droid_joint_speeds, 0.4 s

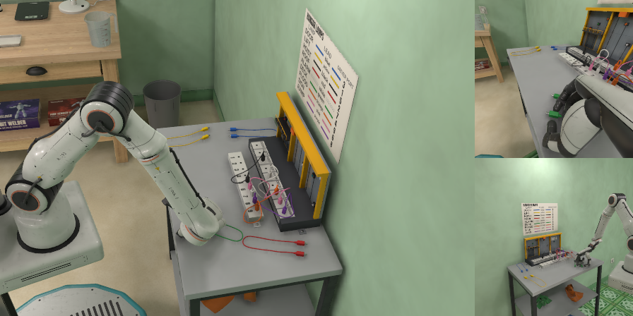R joints 34 34 122 -100 -63 91, 466 -50 798, -25 42 -87, 86 50 0, 10, tips 25 44 154, 25 90 156, 9 61 105, -14 57 94, -30 55 85. Torso joints 510. Base. Camera 66 -1074 2033, 37 66 -65, 89 -45 4

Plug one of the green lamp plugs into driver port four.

[-0.02, 0.01, -0.02, 0.01, 0.00, 0.01, 0.98, -0.001, 0.011, -0.001, 0.001, -0.014, 0.000, 0.000, 0.000, 0.000, 0.000, 0.000, 0.000, 0.000, 0.000, 0.000, 0.000, 0.000, 0.000, 0.000]
